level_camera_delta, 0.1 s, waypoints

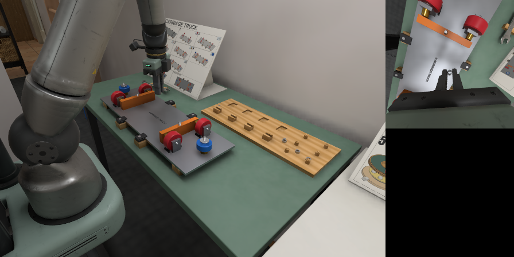R -117 349 783, 1 100 0, 34 0 94, 12. Base. Camera 423, 1 55 84, 100 -1 0

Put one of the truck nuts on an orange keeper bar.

R453494517499491501495 B500499500
